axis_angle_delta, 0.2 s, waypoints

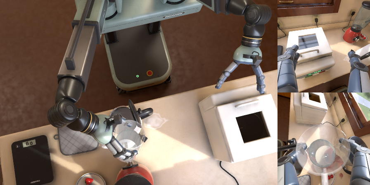R 685 -186 391, 41 61 -68, 90 -14 42, 86, tips 0 -54 145, 12 48 147, -12 51 146. L 600 234 345, 78 -26 -58, -32 -95 0, 126, tips 0 75 145, 12 -74 147, -12 -74 147. Camera 706 -161 1192, -20 5 -98, 24 97 0

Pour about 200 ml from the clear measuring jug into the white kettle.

right position: -0.3 -3.6 -5.4; rotation: -0.49 -0.76 0.43 12.0; gripper: 7.1; thumb: 0.0 3.6 -0.4; index: 0.0 -3.0 -0.4; middle: 0.0 -3.2 -0.4
left position: 0.0 0.0 0.0
